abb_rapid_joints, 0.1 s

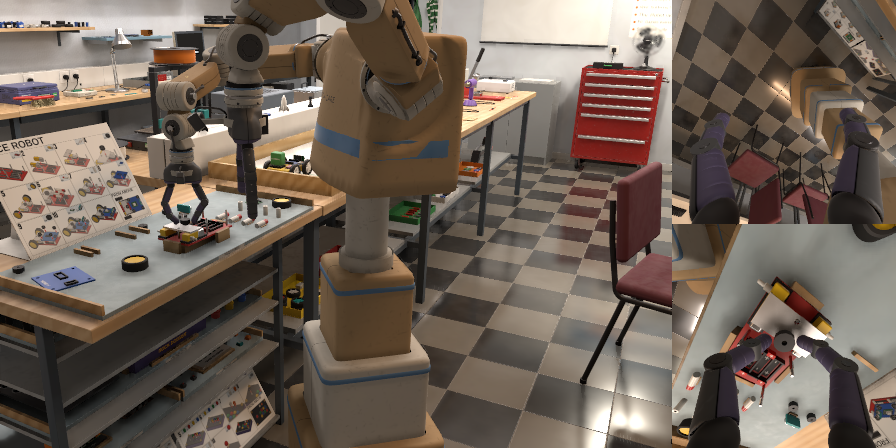R joints 87 34 -105 92 -72 -3 155, 402 -270 83, 1 0 -100, 99 -12 0, 29, tips 0 -23 146, 0 23 147. L joints 141 46 -124 129 -74 29 -104, 304 312 299, 0 0 -100, 0 -100 0, 126, tips 0 75 146, 0 -74 147. Torso joints 608. Base. Camera 407 1311 588, -23 -92 -32, -97 24 2
T_ROB_R: MoveAbsJ [87.1,33.9,-105.3,91.6,-72.5,-3.4,154.7], vmax, fine, tool0;
T_ROB_R: g_MoveTo 28.7;
T_ROB_R: Set_thumb [0.0,-22.6,145.6];
T_ROB_R: Set_index [0.0,22.7,146.6];
T_ROB_L: MoveAbsJ [141.3,46.4,-123.8,128.6,-73.9,29.5,-103.9], vmax, fine, tool0;
T_ROB_L: g_MoveTo 126.1;
T_ROB_L: Set_thumb [0.0,74.6,146.0];
T_ROB_L: Set_index [0.0,-74.0,146.6];
Set_torso [608.1];
Set_base [0.0,0.0,0.0];

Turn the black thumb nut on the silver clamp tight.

T_ROB_R: MoveAbsJ [88.0,33.8,-105.9,91.5,-72.4,-2.6,148.4], vmax, fine, tool0;
T_ROB_R: g_MoveTo 29.5;
T_ROB_R: Set_thumb [0.0,-22.8,145.6];
T_ROB_R: Set_index [0.0,22.9,146.5];
